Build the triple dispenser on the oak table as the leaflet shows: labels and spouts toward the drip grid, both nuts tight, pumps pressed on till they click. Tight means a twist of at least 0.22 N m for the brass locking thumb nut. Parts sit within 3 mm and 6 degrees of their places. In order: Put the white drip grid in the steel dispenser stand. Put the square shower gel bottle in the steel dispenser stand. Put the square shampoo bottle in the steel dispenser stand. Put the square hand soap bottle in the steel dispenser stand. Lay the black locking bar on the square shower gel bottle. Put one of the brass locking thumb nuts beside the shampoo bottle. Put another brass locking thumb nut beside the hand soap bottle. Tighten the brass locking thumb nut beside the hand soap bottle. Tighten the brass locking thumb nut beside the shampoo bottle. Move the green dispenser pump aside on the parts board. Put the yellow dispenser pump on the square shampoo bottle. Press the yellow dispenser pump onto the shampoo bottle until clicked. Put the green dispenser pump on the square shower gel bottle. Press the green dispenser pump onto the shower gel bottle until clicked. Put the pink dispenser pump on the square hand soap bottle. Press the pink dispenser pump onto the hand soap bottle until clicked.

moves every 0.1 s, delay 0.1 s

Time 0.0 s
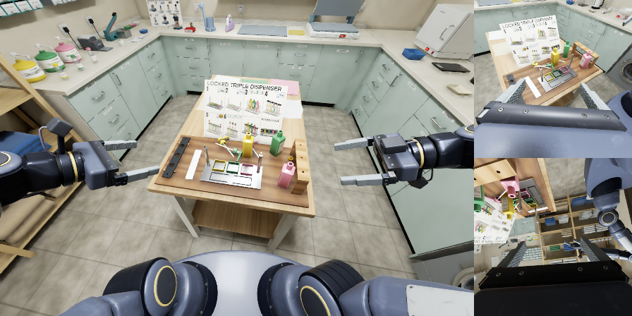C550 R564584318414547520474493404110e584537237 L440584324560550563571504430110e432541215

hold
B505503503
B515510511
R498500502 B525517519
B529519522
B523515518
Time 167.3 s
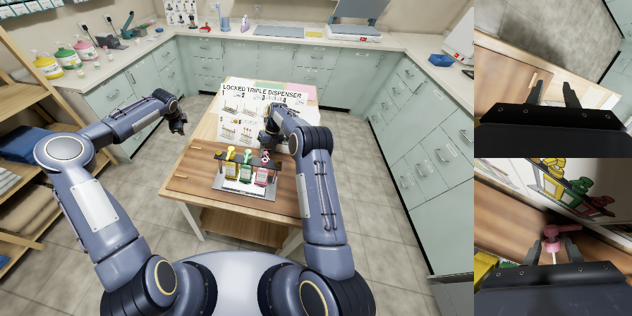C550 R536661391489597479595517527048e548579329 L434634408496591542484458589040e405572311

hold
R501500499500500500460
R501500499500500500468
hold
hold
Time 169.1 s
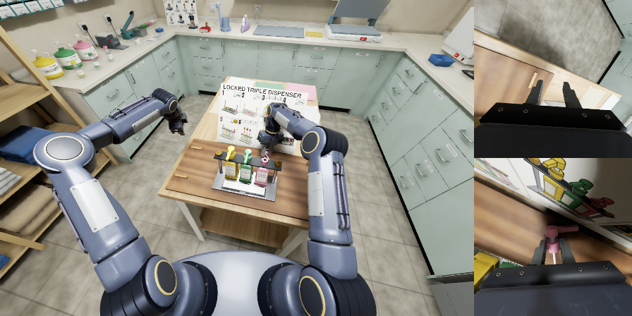C550 R536661391489597479595516527027e559582330 L434634408496591542484458589040e405572311

R500469500505501500500 L500499499
R500462501512503500500
R501459503516505499500
R501459503518506499500
R500462504518506499500
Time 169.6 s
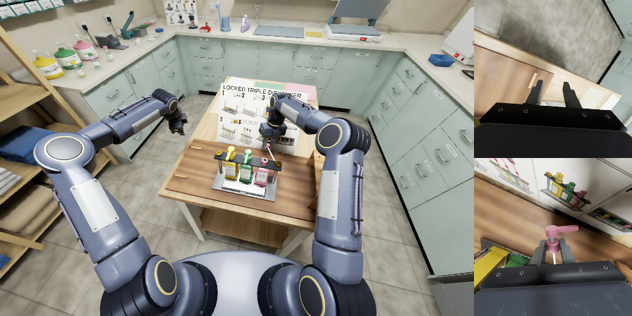C550 R536646392489599494596512525027e563568322 L434634408496591542484458589040e405572311

R501464504518505499500
R501465504518505499500
R500465503518506499500
R501465502518506499500
R501466501518505499500
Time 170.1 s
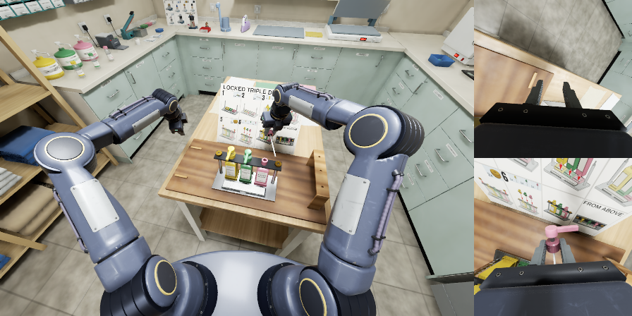C550 R536627395493596529598503517027e566550306 L434634408496591542484458589040e405572311

R500467499518505499500
R499468495518505499500
R498469492518505499500
R498470488518506499500
R497474484518506499500
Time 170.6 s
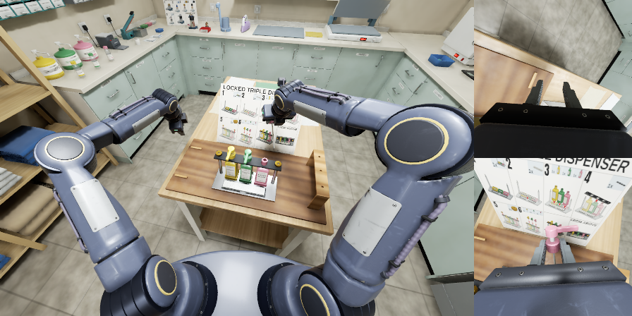C550 R536609394498580559600497507027e565539289 L434634408496591542484458589040e405572312

R496477480518506499500
R495481476517506499500e499491471
R495484473517506499500e503494475
R495487472518506499500
R494489471518506499500
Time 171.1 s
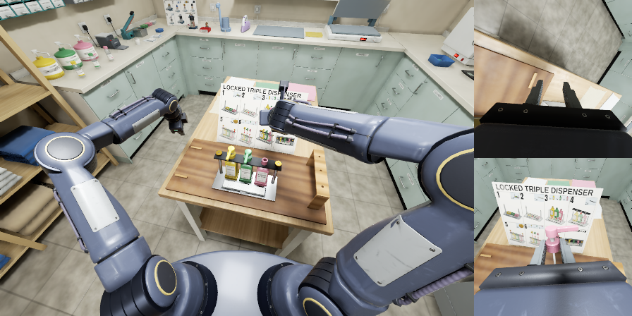C550 R533598383508557582600494495027e564532272 L434634408496591542484458589040e405572312

R493490469519506499500
R493490468519505499500
R492490467518505499500
R492491465518506500500
R493494467516505500500
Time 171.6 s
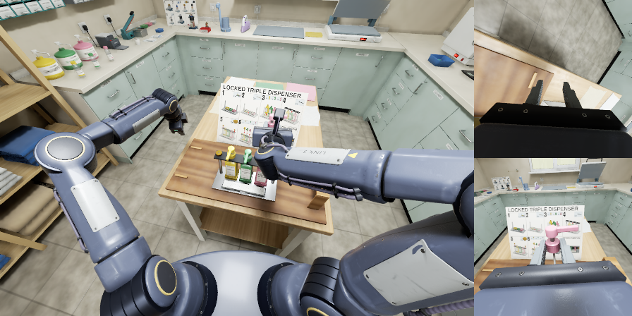C550 R529592366517526595599496483027e564531266 L434634408496591542484458589040e405572312

R495500475512504499500
R498504485507503499500
R499503493
hold
hold
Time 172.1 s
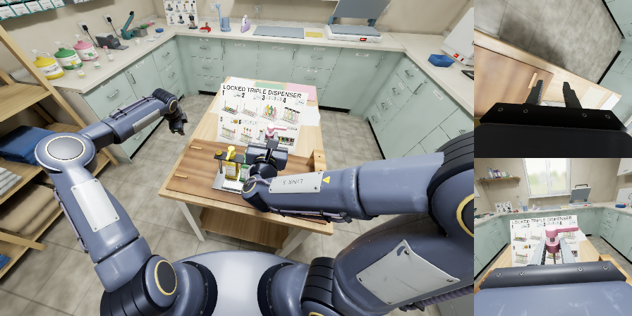C550 R527592355523508597597499477027e558531268 L434634408496591542484458589040e405572312

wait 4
R501500499
hold
R501500499
hold
hold
R501506499501500501500
R501512499
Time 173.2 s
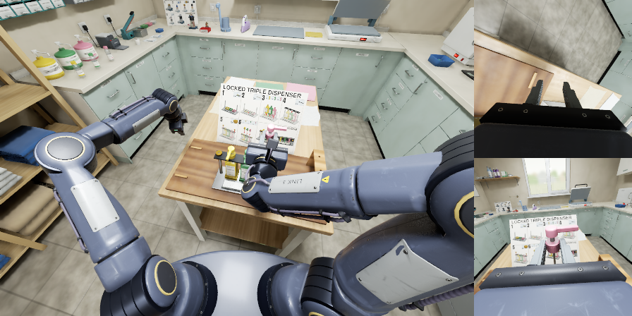C550 R527593355523508597597499477027e558531268 L434634408496591542484458589040e405572312

R501514499
R501515498
R501519498
R501525499
R500533499e468510525
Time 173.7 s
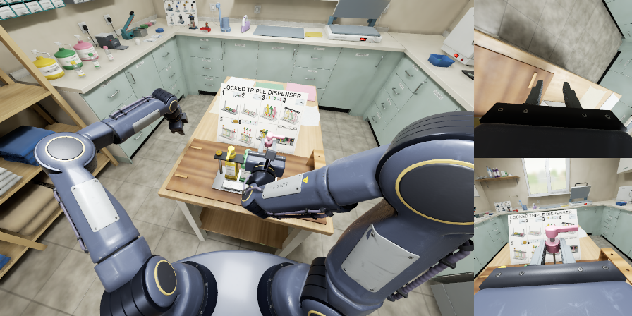C550 R527602355523507597597500477027e550532274 L434634408496591542484458589040e405572312

R500539499e461516531
R500539499e462519533
R501535499e467521531
R501526499e476518523
R501517499e484513516
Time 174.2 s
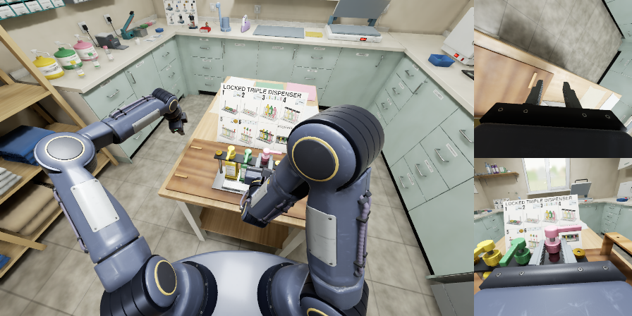C550 R527621355523507597597500477030e532540290 L434633408496591542484458589040e405572312

R501508498
hold
R501500499
hold
R501500499500500500511
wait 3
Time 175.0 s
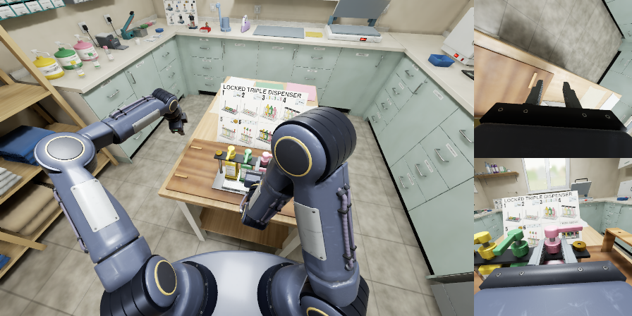C550 R527625355523507597597500477031e527544294 L434634408496591542484458589040e405572312

hold
hold
R501499497
R499498489
R496497480500500501500 L501497499500500500506
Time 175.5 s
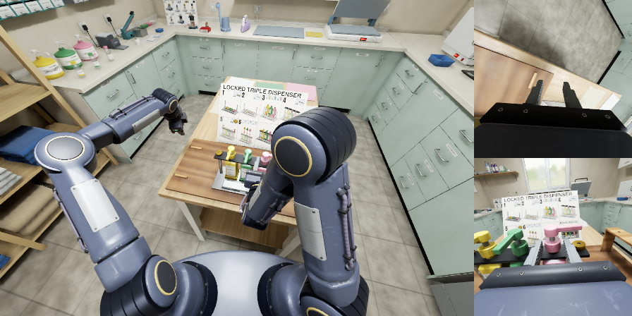C550 R527625354523507597597500477042e527544294 L434634408496591542484458589040e405572312

R495493475498501503500 L501486498499501500500
R497489475496503505500 L503473497498502500500
R503482483494506508500 L507461495497503501500
R510478492491508511500 L513454492496504501500
R520483497490508513500 L524456486495504501500e515488501
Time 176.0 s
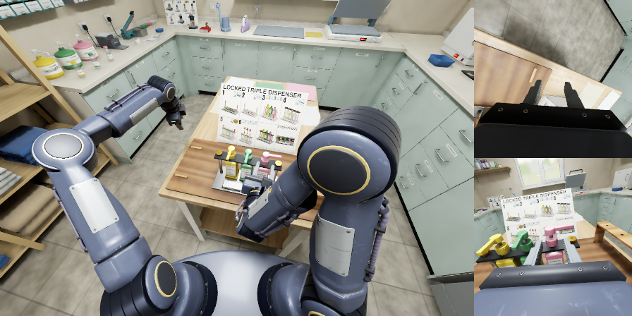C550 R526619344528517595595507471042e534537284 L436621407497592539487461591046e408569311

R527492497490508513500 L534466480495504501500e515489502
R530498497490509512500 L539479477495505501500
R530499496490509512500 L544488474494505500500
R529498496490509513500 L546495472494505500500
R527498496490509513500 L547499471494505501500
